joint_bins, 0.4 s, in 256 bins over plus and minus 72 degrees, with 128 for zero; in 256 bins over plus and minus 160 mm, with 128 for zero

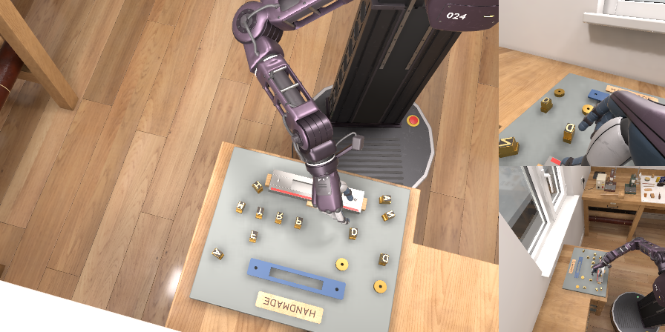R joints -1 56 -14 116 48 -45 54, 451 -217 83, 11 55 -82, 98 -19 1, 24, tips 13 14 105, 12 65 106, 6 36 61, -8 34 53, -18 33 47. Torso joints 715. Base. Camera 722 -423 1071, -35 0 -94, -2 100 0

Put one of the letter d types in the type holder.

144 120 117 113 133 127 115 75 128 128 128 128 128 128 128 128 128 128 128 129 128 128 129 128 128 128 128
